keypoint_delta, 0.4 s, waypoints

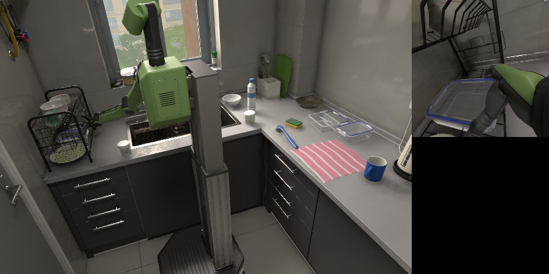R -888 793 1513, -74 64 -20, -26 0 97, 96, tips 16 -32 111, 21 124 112, 4 125 113, -13 125 109. Base. Camera 1710, -4 51 86, 100 8 0

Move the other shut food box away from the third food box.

R512497501499500500500500500t499500500i500500500m500500500r500500500 B500500499
